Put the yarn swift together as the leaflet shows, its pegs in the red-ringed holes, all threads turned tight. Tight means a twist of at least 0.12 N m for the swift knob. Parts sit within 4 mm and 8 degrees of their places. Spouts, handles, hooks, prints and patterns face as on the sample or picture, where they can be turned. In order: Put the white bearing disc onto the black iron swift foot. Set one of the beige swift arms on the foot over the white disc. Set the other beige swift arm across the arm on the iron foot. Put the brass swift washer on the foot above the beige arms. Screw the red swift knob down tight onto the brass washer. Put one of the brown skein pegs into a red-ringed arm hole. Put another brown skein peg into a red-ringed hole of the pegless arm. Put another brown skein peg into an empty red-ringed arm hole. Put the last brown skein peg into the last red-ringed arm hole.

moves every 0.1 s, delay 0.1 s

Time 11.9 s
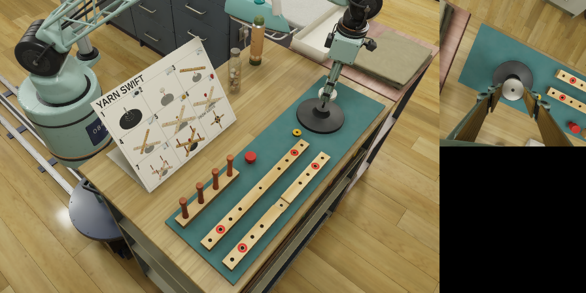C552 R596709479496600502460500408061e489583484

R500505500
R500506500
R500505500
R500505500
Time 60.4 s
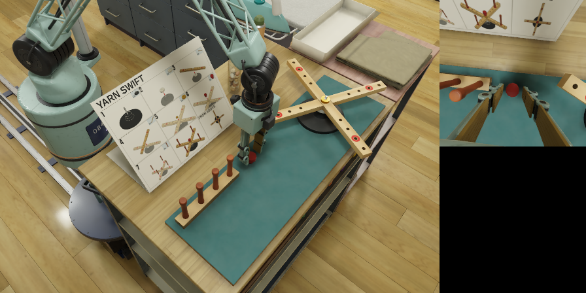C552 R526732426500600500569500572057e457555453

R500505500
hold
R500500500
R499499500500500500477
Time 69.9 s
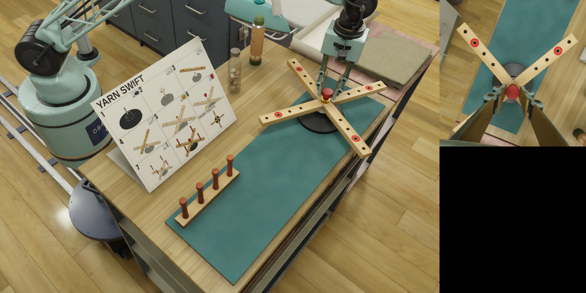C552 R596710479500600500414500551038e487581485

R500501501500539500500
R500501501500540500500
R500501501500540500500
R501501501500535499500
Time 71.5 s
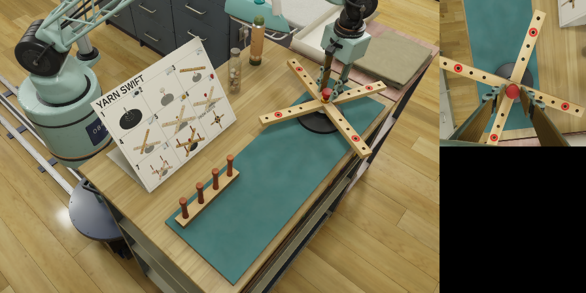C552 R596710479500600500439500579048e487581485

R499499500500459500500
R500500501500460500500
R500500500500461500500
R500500500500460500500
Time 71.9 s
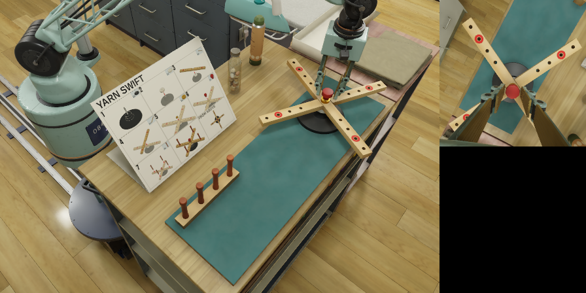C552 R596710479500600500404500529048e487581485

R500500500500460500500
R500500500500460500500
R500500500500460500500
R500500500500461500500
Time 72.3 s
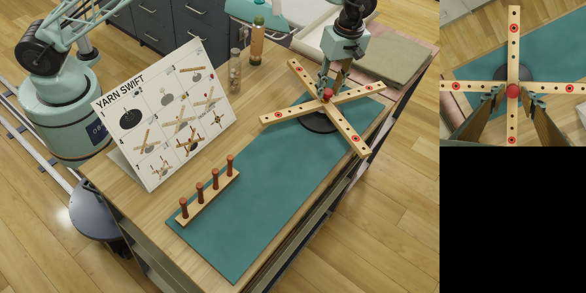C552 R596710479500600500405500468048e487581485

R500500500500461500500
R500500500500460500500
R500501500500460500500
R500500500500460500500
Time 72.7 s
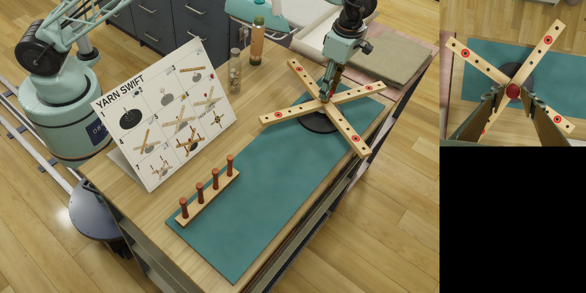C552 R596710479500600500441500419048e487581485

R500500500500460500500
R500500500499460500500
R500500500499460500500
R500500500500460500500
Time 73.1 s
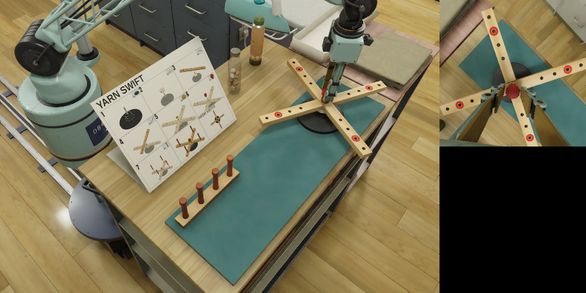C552 R596710479500600500499500400048e487581485

R500500499500461500500
R500500500500461500500
R500500501500460500500
R500500500500460500500
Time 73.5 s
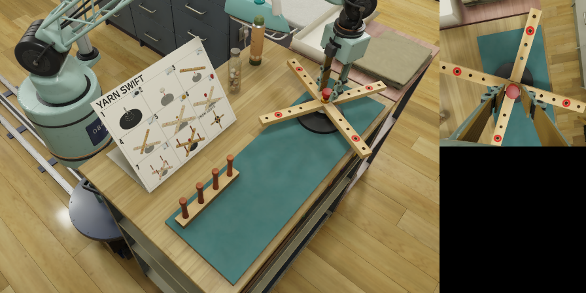C552 R596710479500600500556500417048e487581485

R500500499500461500500
R500500500500460500500
R500500500500460500500
R500500500500460500500
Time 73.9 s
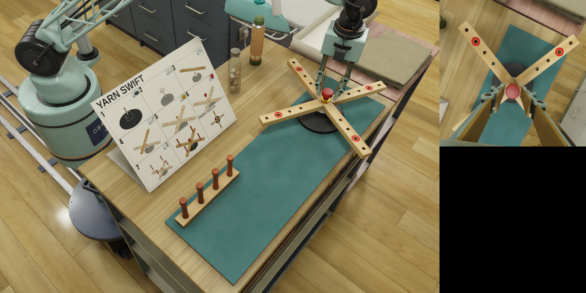C552 R596710479500600500594500465048e487581485

R500500500500460500500
R500500500500460500500
R500500500500460500500
R500500500500460500500
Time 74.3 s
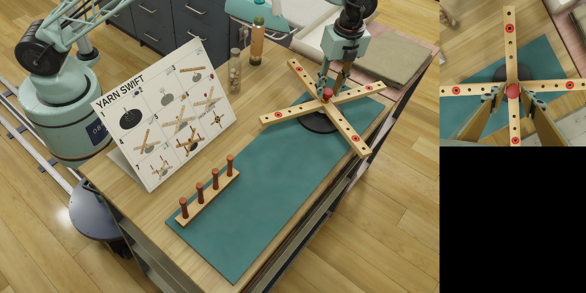C552 R596710479500600500597500526048e487581485

R500500500500461500500
R500500500500461500500
R500500500500460500500
R500500500500460500500
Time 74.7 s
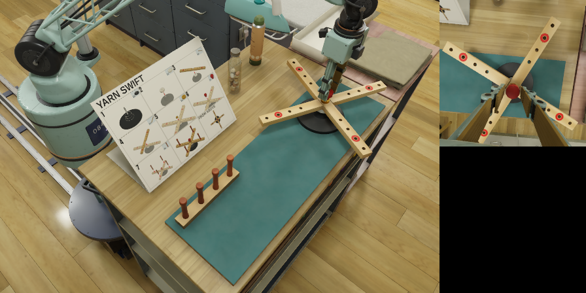C552 R596710479500600500564500576048e487581485

R500500500500466500500
R500500500500481500500
R500500500500494500500
hold
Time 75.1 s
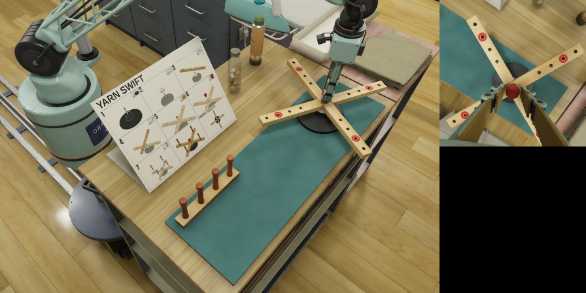C552 R596710479499600500529500596048e487581485

R500500500500501500488
hold
hold
hold
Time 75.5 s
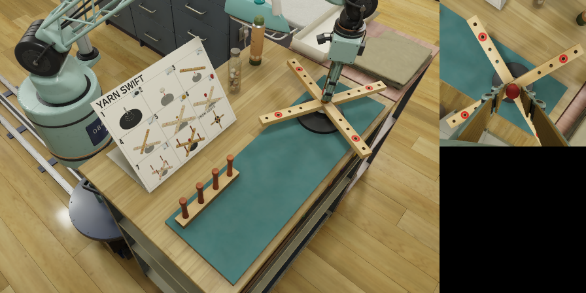C552 R596710479499600500529500596041e487581485

hold
hold
R500500500500505500500
R500500500500520500500
R500500500500534500500
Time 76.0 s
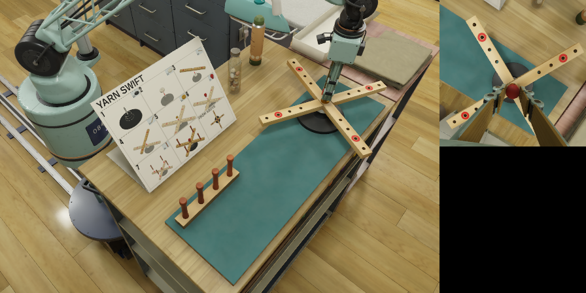C552 R596710479499600500532500595039e487581485

R500500500500539500500
R500500500500540500500
R500500500500540500500
R500500500500540500500
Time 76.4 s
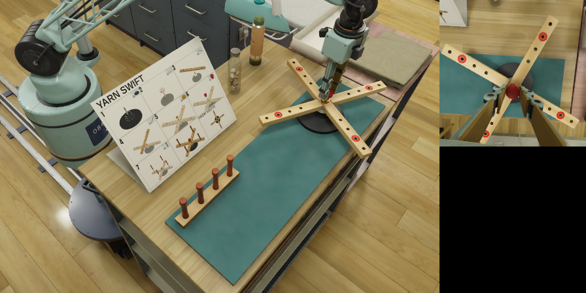C552 R596710479500600500578500563039e487581485

R500500500500540500500
R500500500500540500500
R500500500500540500500
R500500500500539500500
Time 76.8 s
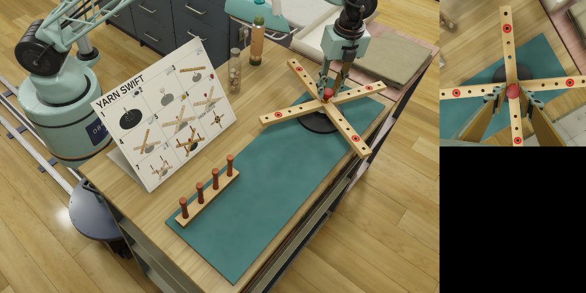C552 R596710479500600500600500506039e487581485

R500500500500540500500
R500500500500540500500
R500500500500540500500
R500500500500540500500
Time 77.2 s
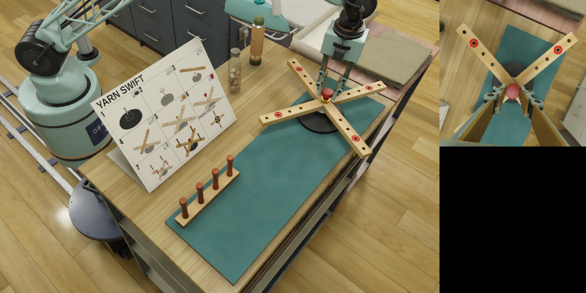C552 R596710479500600500585500447039e487581485

R500500500500540500500
R500500500500540500500
R500500500500540500500
R500500500500539500500
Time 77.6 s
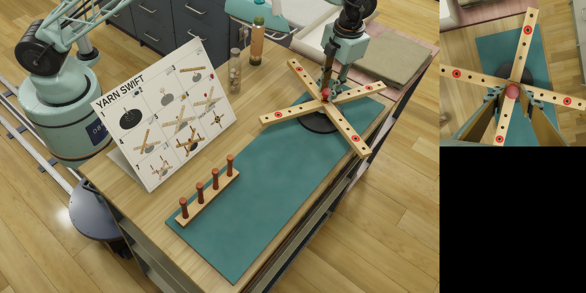C552 R596710479500600500539500408039e487581485

R500500500500539500500
R500500500500540500500
R500500500500540500500
R500500500500540500500
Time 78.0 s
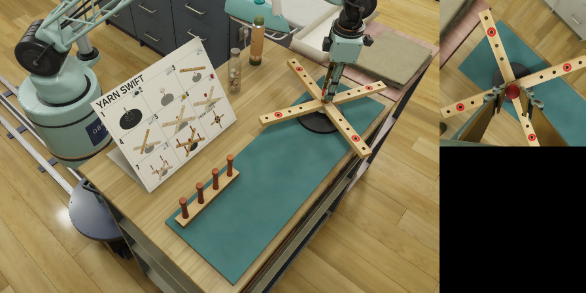C552 R596710479500600500479500402039e487581485

R500500500500540500500
R500500500500540500500
R500500500500540500500
R500500500500540500500
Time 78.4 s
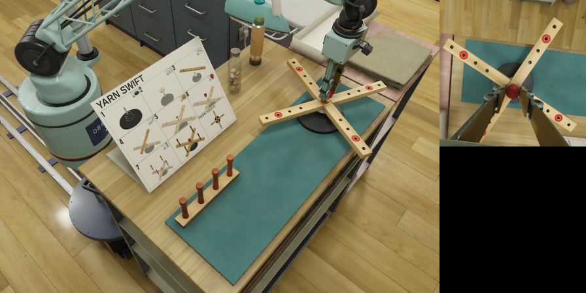C552 R596710479500600500426500432039e487581485

R500500500500540500500
R500500500500540500500
R500500500500539500500
R500500500500539500500
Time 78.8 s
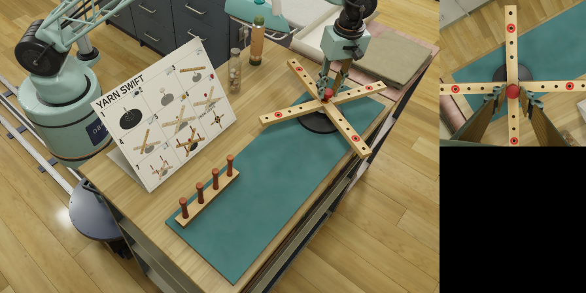C552 R596710479500600500401500487039e487581485

R500500500500540500500
R500500500500540500500
R500500500500540500500
R500500500500540500500
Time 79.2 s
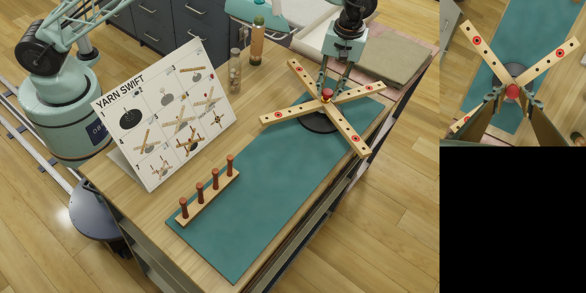C552 R596710479500600500412500547039e487581485

R500500500500540499500
R500500500500539500500
R500500500500540500500
R500500500500532500500
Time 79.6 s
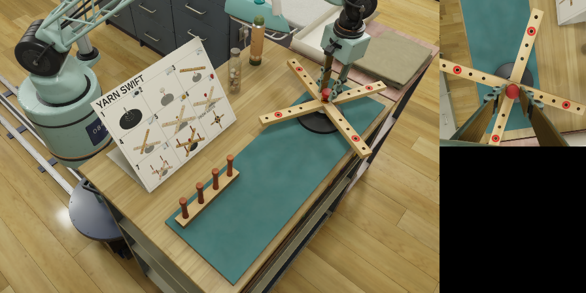C552 R596710479499600500455500589039e487581485

R500500500500516500500
hold
hold
R500500500500500500510
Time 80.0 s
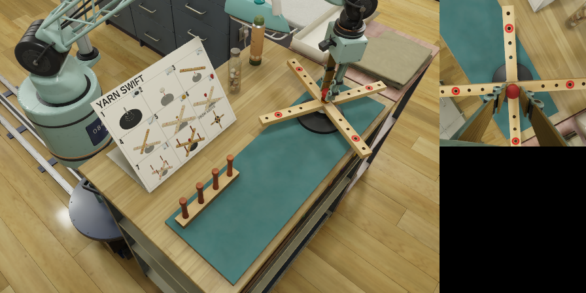C552 R596710479499600500483500598039e487581485

R500500500500500500508
hold
hold
R500500500500498500500
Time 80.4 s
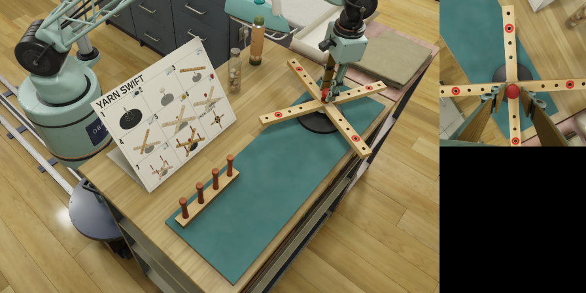C552 R596710479499600500483500598047e487581485

R500500500500484500500
R500500500500469500500
R500500500500462500500
R500500500500460500500
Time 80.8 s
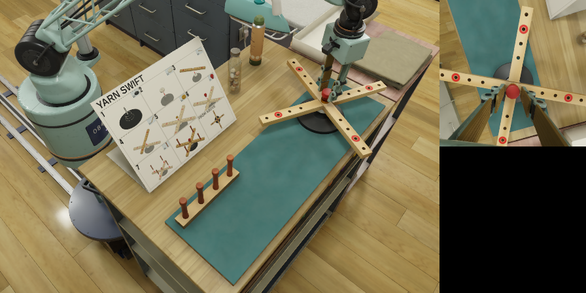C552 R596710479499600500453500588047e487581485

R500500500500460500500
R500500500500459500500
R500500500500460500500
R500500500500461500500
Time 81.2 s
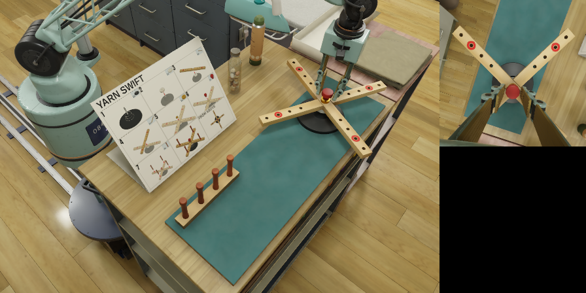C552 R596710479500600500410500544047e487581485

R500500500500460500500
R500500500500460500500
R500500500500460500500
R500500500500460500500
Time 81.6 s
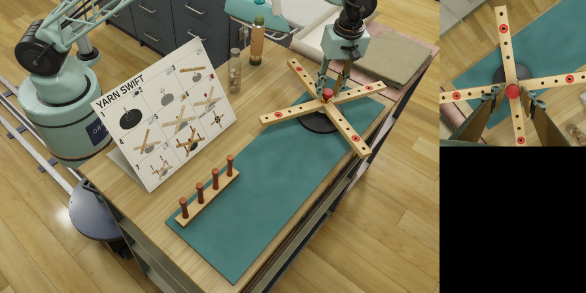C552 R596710479500600500401500485047e487581485

R500500500500460500500
R500500500500461500500
R500500500500460500500
R500500500500460500500
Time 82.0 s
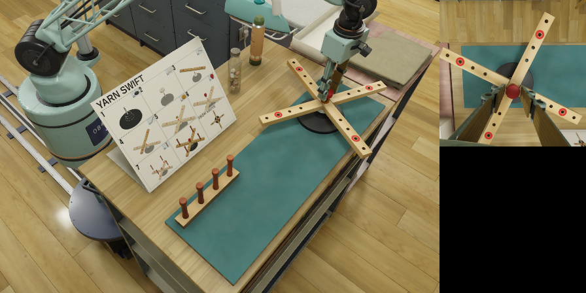C552 R596710479500600500428500430047e487581485

R500500500500460500500
R500500500500461500500
R500500500500460500500
R500500500500460500500
